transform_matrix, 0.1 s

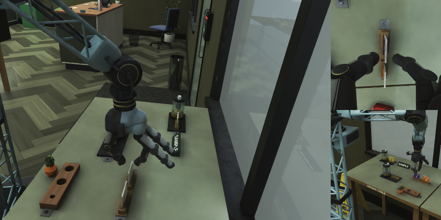R 548 -422 959, 8 -2 -100, 97 -24 9, 25, tips 0 -25 176, 30 124 157, 0 23 178, -30 124 157. Camera 521 -1028 1446, 18 87 -46, 98 -16 8
matrix: 0.240 0.967 0.085 0.548 0.971 -0.240 -0.020 -0.422 0.001 0.087 -0.996 0.959; gripper: 0.025; thumb: 0.000 -0.025 0.176; index: 0.030 0.124 0.157; middle: 0.000 0.023 0.178; ring: -0.030 0.124 0.157

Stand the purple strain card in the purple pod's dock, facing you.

matrix: 0.223 0.971 0.085 0.549 0.975 -0.223 -0.018 -0.419 0.002 0.087 -0.996 0.942; gripper: 0.017; thumb: 0.000 -0.021 0.176; index: 0.030 0.125 0.157; middle: 0.000 0.020 0.178; ring: -0.030 0.125 0.157
